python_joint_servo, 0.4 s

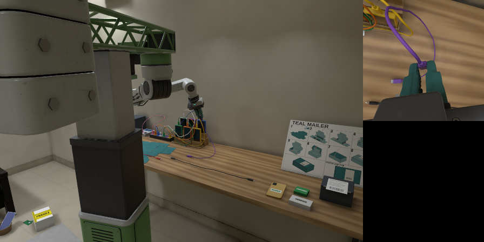R joints -50 75 83 114 -67 -81 -65, 797 -98 266, 35 -22 -91, 2 -97 24, 12. Torso joints 489. Base. Camera -709 -439 626, 92 29 -25, 29 -96 -3
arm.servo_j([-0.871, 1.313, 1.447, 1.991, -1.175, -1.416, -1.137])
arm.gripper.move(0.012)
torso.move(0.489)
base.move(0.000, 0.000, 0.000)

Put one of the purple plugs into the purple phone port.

arm.servo_j([-0.982, 1.340, 1.454, 1.844, -1.153, -1.249, -0.741])
arm.gripper.move(0.000)
